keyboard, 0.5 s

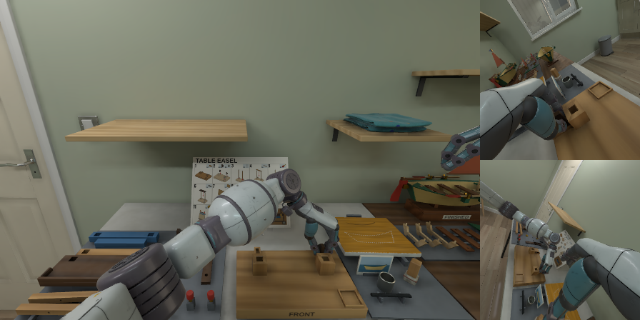R 510 183 407, -17 98 12, -80 -21 57, 119, tips 21 -14 152, 30 130 154, 6 130 155. L 258 513 568, 6 100 -6, -99 7 8, 3, tips 23 -46 153, 30 -71 154, 6 -70 154. Base. Head 0 20. Camera 1389, 0 34 94, 100 0 0

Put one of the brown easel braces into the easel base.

L> r1 z7 thumb -2 31 11 index 1 -22 7 middle -1 -13 4
